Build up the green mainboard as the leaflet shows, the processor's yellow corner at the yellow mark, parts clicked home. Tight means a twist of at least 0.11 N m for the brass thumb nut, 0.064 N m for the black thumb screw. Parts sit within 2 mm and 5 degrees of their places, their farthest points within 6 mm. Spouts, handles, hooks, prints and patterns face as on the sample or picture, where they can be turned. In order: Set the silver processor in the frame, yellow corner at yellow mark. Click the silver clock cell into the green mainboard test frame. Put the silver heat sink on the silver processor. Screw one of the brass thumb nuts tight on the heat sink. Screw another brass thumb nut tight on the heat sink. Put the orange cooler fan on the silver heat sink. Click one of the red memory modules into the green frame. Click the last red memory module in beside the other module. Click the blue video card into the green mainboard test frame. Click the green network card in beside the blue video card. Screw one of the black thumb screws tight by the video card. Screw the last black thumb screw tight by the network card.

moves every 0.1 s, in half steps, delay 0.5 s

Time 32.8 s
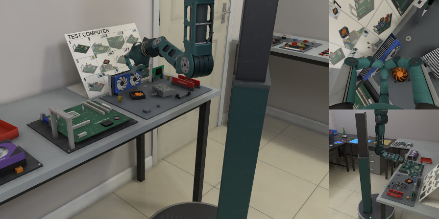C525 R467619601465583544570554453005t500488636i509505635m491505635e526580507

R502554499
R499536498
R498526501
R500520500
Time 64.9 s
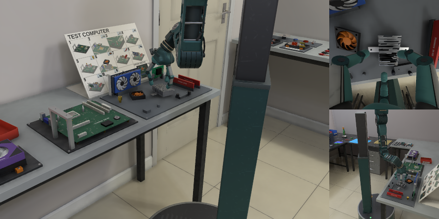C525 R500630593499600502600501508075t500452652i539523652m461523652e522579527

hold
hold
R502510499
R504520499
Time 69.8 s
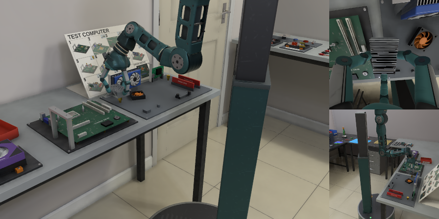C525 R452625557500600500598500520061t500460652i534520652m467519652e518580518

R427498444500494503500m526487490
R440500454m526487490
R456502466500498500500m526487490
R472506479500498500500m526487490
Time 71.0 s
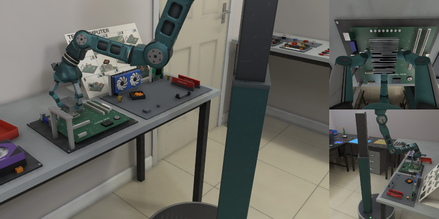C525 R414627527501600500596500529061t500460652i534520652m467519652e495575519

Ri473484489m527487490
Ri473484489m527487490
Ri473484489m527487490
Ri473484489m527487490
R503500500i473484489m527487490
R503500500501498502500i473484489m527487490
R501502502i473484489m527487490
R500506500i473484489m527487490
R500508500i473484489m527487490
R500506500i473484489m527488490
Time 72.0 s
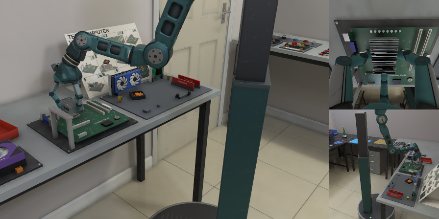C525 R414628527500600500596500529061t500460652i534520652m467519652e495575519

R500506500i473483489m527488490
R500508500i473483489m527488490
R500506500i473483489m527488490
R500506500m527488489
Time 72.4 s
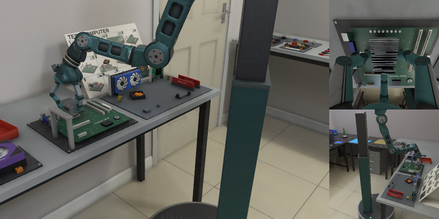C525 R414629527500600500595500530061t500460652i534520652m467519652e496575519

R502506499m527488489
R503506500i473483489m527488490
R501504502i473483489m527488490
Ri473483489m527488490
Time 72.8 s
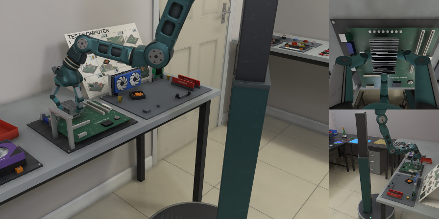C525 R414631527500600500595500530061t500460652i534520652m467519652e496575519

Ri473483489m527488490
Ri473483489m527488490
R500502500t500516496i479487493m521491493
Rt500505499i493495498m507497498
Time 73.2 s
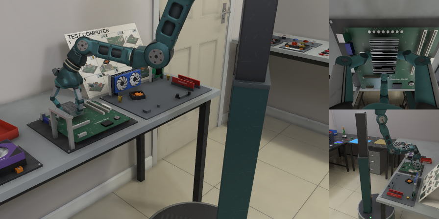C525 R414632527500600500595500530061t500460652i534520652m467519652e496575519

Rt500499500i501500500m499500500
Rt500499500
Rt500499500i501501500m499501500
Rt500498500i501501500m498501500
Rt500495500i504503500m494503500
Rt500494500i505503500
Rt500496500i504502500
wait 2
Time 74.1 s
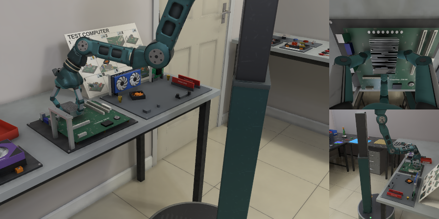C525 R414633527500600500595500530066t500458652i537521652m465520652e496575519

R500494500
R500490500
R500484500
R500478500
R500478500
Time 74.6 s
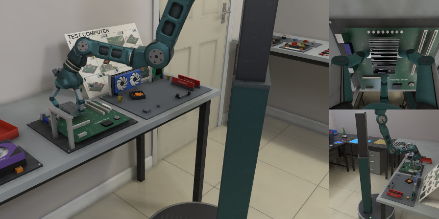C525 R414633527500600500595500530077t500453652i541524652m460523652e496575519

R500482500
R500488500
hold
hold
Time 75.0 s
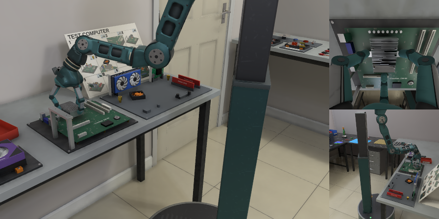C525 R414631527500600500595500530077t500453652i541524652m460523652e496575519

hold
R504484505498502501500t500505500i495497500m505497500
R513470515500506506500t500511500i491495500m509495500
R536470543503516516500t500512500i490494500m510494500
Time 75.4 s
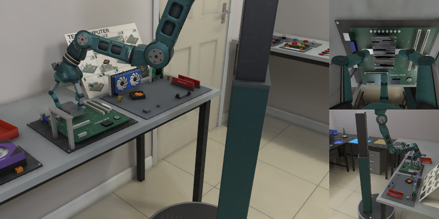C525 R414627527500600500595500530077t500453652i541524652m460523652e496575519

R559478568504528523500t500512500i490494500m510494500
R570484580506532526500t500512500i490494500m510494500
R569488583508532525500t500512500i490494500m510494500
R568492581509534524500t500504500i493496500m506497500
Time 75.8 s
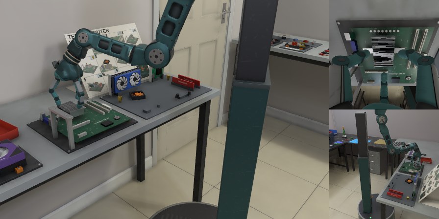C525 R415624528498600500596502529073t500455652i539523652m462522652e496575519

R567494583510534521500t500503499i495497499m504497499
R567494583510534518500t500502500i499499500m501499500
R568492584509534514500t500501500
R568492584508534509500t500504499i495497498m505497498
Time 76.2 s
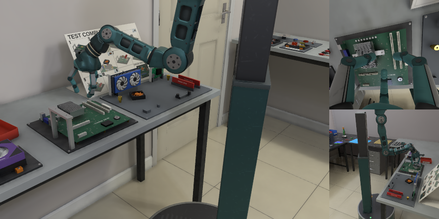C525 R427620543482598505598518510044t500471652i527516652m474515652e512579518

R568492584506534508500t500501500i499499500m501500500
R567494583504534505500t500501500i498499500m502499500
R565494584503534500500t500505498i495497498m505497498
R563492585502534499500t500500501i500500501m500500501
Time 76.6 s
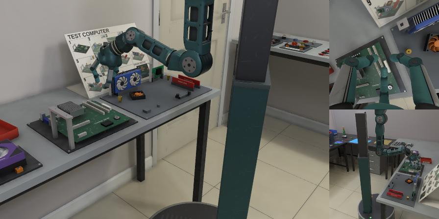C525 R441618562470594517593533486032t500476652i522512652m479512652e527580511

R563492585500534497500t500503499i496497498m504498498
R566492585497534497500t500498502i502501502m497501502
R566492585495534497500
R566492585491532495500t500498501
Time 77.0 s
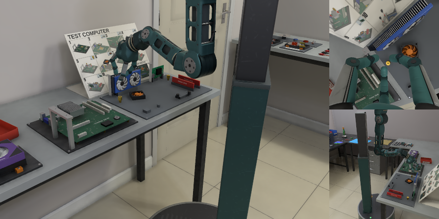C525 R457616580470591528585539464028t500477652i520511652m481511652e529580506

R565490587488532495500
R565490587485534494500
R563492585481534493500
R565496587476534494500
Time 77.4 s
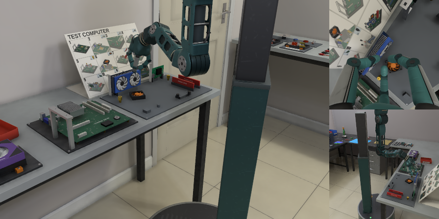C525 R471614599479592533573537443024t500479652i517510651m483510651e525580510

R566502585475534495500
R564518582475532495500
R559536576475528495500
R543552558482522497500
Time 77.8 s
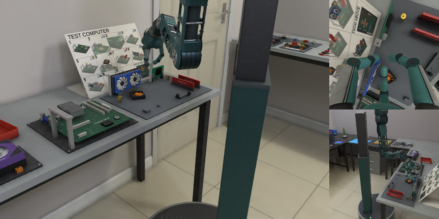C525 R486612618490596527557527423027t500478653i519511653m481511652e520579525

R528560537490514498500
R513552518496508498500
R505536506
R501528502
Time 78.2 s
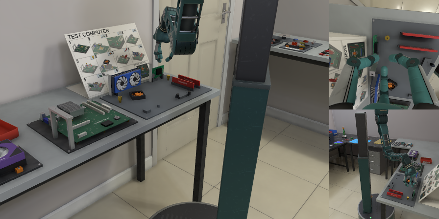C525 R501615636498600508537509407027t500478653i519511653m481511652e518573548

R500522500500500500500
R500512500
hold
R500500500
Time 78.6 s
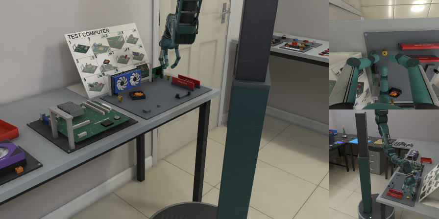C525 R506626643500600500527500404027t500478653i519511653m481511652e518566560

hold
hold
R502510499
R504520499
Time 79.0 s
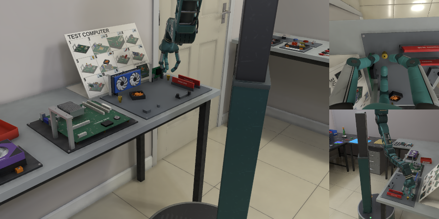C525 R506630643500600500527500404027t500478653i519511653m481511652e518565561

R503524500
R501526502
R500524500
R499516498
R499508498
hold
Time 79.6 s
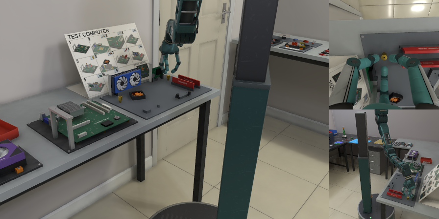C525 R507632643500600500527500404027t500478653i519511653m481511652e518565561

hold
hold
Rt500505500i496497500m504498500
hold
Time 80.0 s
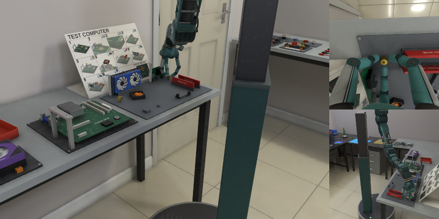C525 R507637643500600500527500404027t500478653i519511653m481511652e518565562

Rt500505500i495497500m505497500
Rt500505500i495497500m505497500
Rt500505500i495497500m505497500
Rt500503500i495497500m502499500
Rt500504498i495497497m505497497
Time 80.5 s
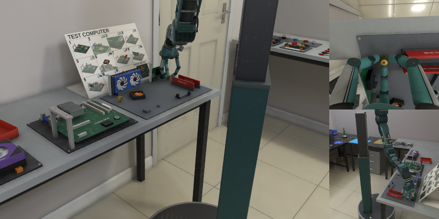C525 R507638643500600500527500404023t500480653i517510653m482510653e518565562

Rt500508495i490494493m511494493
Rt500511494i486492491m515491491
Rm514492492
R500498500
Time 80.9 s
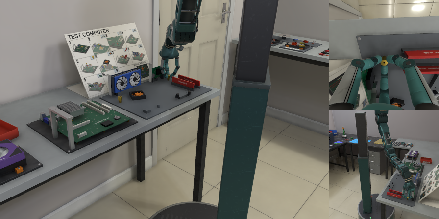C525 R507637643500600500527500404014t500485653i513508654m486508653e518565562

R500494500
R500490500
R500486500
R500486500
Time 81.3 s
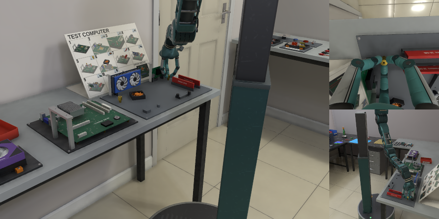C525 R507638643500600500527500404012t500485652i512507652m487507652e518565562

R500486500
R500488500
R500496500499500498500
R500500500
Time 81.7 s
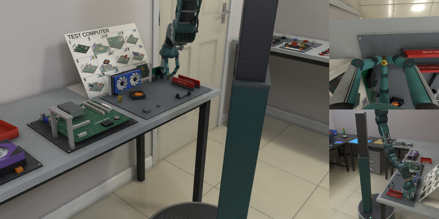C525 R507636643500600500527500404012t500485652i512507652m487507652e518565562

hold
hold
R499478498
R495456494500498500500
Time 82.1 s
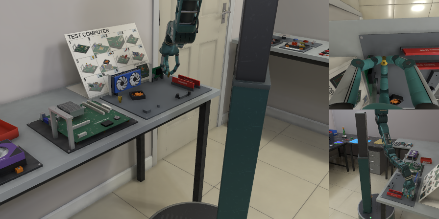C525 R507634643500600500527500404012t500485652i512507652m487507652e518565561

R486434483500490500500
R473420468500480500500
R458428447500468500500
R443446433500458500500
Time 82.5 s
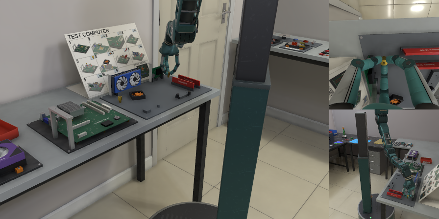C525 R507633643500600500527499404012t500485652i512507652m487507652e518565562

R434468422498454501500
R431482417497450500500
R429494416497448500500
R428500417498448501500
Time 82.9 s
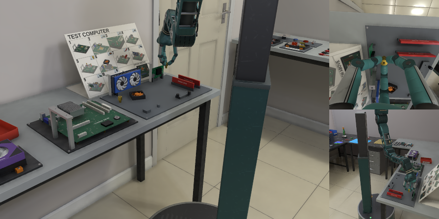C525 R503618638500600501537501407012t500486652i512507652m487507652e518568557

R428500417498448501500
R429500416498448501500
R429500416498450501500
R431500417497450500500
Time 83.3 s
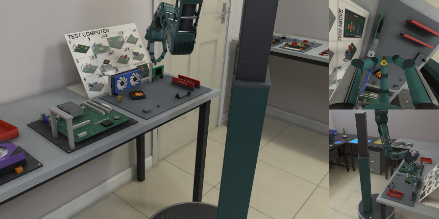C525 R489611621501600501568500426012t500486652i512507652m487507652e515573547

R431500417497450500500
R431502417498450501500
R431502417498450501500
R431498417498450501500
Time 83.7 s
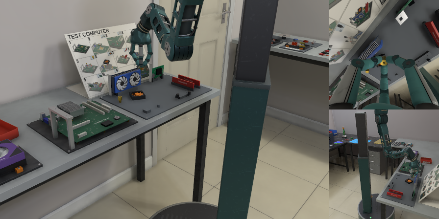C525 R473612603500600501591500458012t500486652i512507652m487507652e513576538

R431498417498450501500
R431500417498450501500
R431500417498450501500
R432500419498450501500
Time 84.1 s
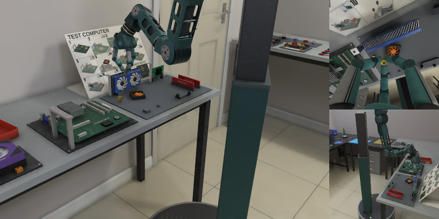C525 R458612584501600501600500495012t500486652i512507652m487507652e511577533

R431500417498450501500
R429498419498450501500
R431498417500450500500
R432500419500450500500
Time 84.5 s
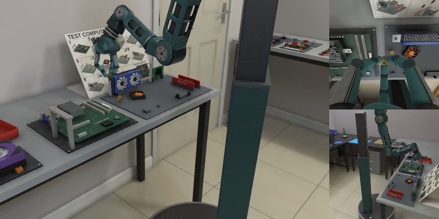C525 R442612566500600501594500533012t500486652i512507652m487507652e506577530

R432504419498450501500
R432508419498450501500
R434520422498452501500
R441530429498458501500
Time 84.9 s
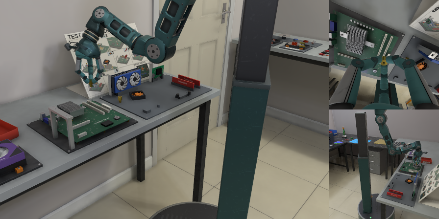C525 R427612547500600500575500567012t500486652i512507652m487507652e496574529

R456540448498468501500
R473544468498480501500
R488538486498490501500
R497528497
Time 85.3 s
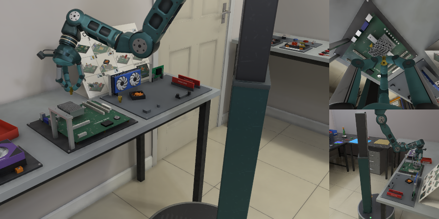C525 R411613529500600501544499590012t500486652i512507652m487507652e483569526

R500518500
R500512500
hold
hold
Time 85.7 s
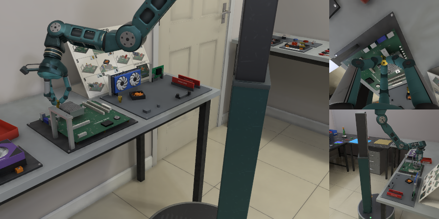C525 R403622519500600500524500597012t500486652i512507652m487507652e472563524

hold
hold
R500500500
hold
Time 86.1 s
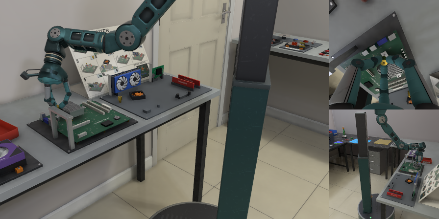C525 R403626519500600500523500597012t500486652i512507652m487507652e472562523

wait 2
R498500501
R498502501
R498504501
R500508500
R500508500
R500508500
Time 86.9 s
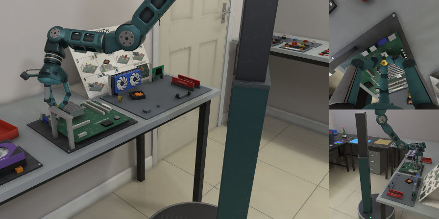C525 R403626519500600500523500597012t500486652i512507652m487507652e472562523

R500508500
R500510500
R500510500
R500508500
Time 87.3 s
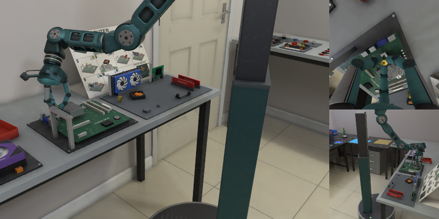C525 R402627519500600500523500597012t500486652i512507652m487507652e471562524

R500508500502500499500
hold
hold
R497502500
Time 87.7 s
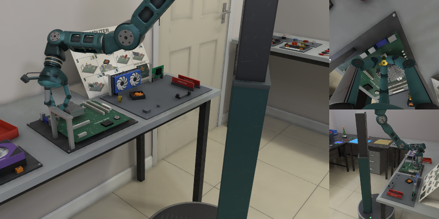C525 R403629519500600500523500597012t500485652i512507652m487507652e471561524

R500502500
hold
hold
hold
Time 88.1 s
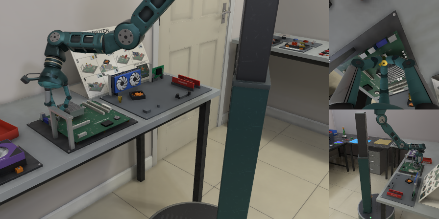C525 R403629519500600500523500597012t500486652i512507652m487507652e470561524

hold
R500502500500528500500
R500504500500556500500
R500504500500568500500
R500504500500570500500
R500504500500568500500
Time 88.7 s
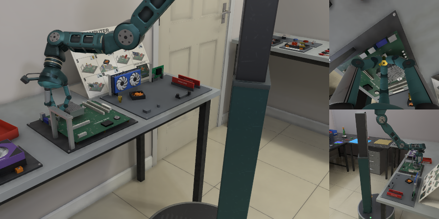C525 R403629519500600500523500597012t500486652i512507652m487507652e470561524

R499504498500568500500m512492493
R499506498500568500500
R499504498500564503500
R499504498500540503500
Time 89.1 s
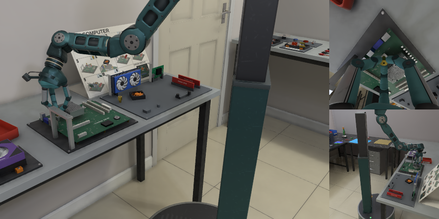C525 R403629519500600500554500584012t500486652i512507652m487507652e476566522

R497504500500514500500
R497504500
hold
hold
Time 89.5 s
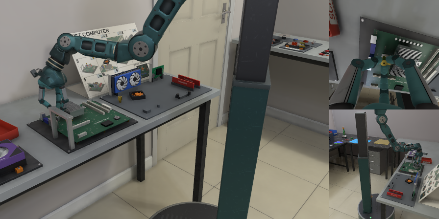C525 R403629519501600500588499547012t500486652i512507652m487508652e483570519

R499504498505502496500t500505498i493496497m507496497
R499502498508496494500t500501500i499500500m501500500
R499498498505472493500t500499500i501500500m499500500
R498496501500446497500t500498500i501501500m499501500
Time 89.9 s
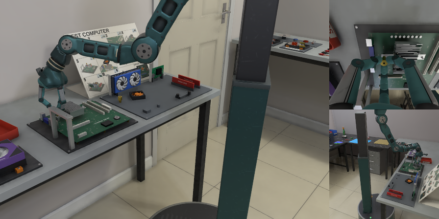C525 R403629519500600500595500531012t500486652i512507652m487508652e485571518

R501496517497434497500t500498499i501501499m498501499
R503496531497438497500t500497499i502501499m498501499
R491496523499462498500t500498499m498501499
R480500504499486498500i502501500
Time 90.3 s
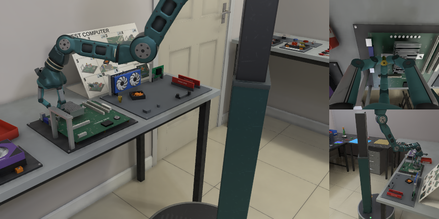C525 R403629519503600503594496534014t500485652i513508653m486508653e484570517

R479500484t500501499i502501500
R483500467t500501500i502501500
R492500460
R500502463m508495498
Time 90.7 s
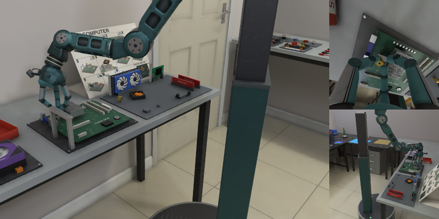C525 R402629523503600503570495571021t500479653i515508652m484509652e479567521

R515502477m508495498
R530500493t500499500m503498499
R538498508m500500501
R543500517t500499501m499501501
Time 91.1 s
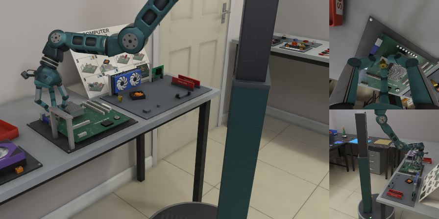C525 R399628519504600503568495574027t500481652i517510652m476514654e474564521

R528500521i493496498
R505500527500500500500
R483502530i498499500
R470502530i501500500
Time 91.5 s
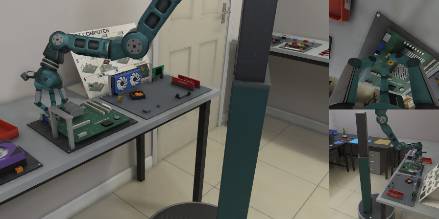C525 R402628515503600504568495573025t500481652i522513654m484509652e478567519

R464502525
R470504507t500506498
R477500485
R486500468t500500499
